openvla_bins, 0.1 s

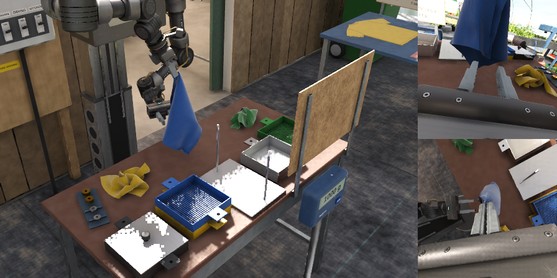R -125 -238 1579, 36 64 68, 51 48 -71, 2. L -166 -75 1793, 41 54 -74, -91 22 -34, 34. Base. Camera 1049, 1 -83 -55

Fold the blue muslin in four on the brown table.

127 128 128 128 133 132 0 128 128 128 128 128 128 80 128 128 128
